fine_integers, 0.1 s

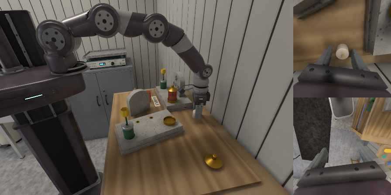R 344 -56 348, 0 0 -100, 0 100 0, 94. L 253 685 38, 1 -1 -100, -76 65 -1, 59. Base. Camera 635 205 460, -78 41 -48, 50 87 -7
34448,-5615,34811,-2,-31398,41,9400,25258,68531,3806,-13215,28479,-135,5940,0,0,0

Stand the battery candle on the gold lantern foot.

34453,-5612,34808,0,-31406,24,9400,25251,68527,3799,-13225,28496,-145,3240,-7,-4,0
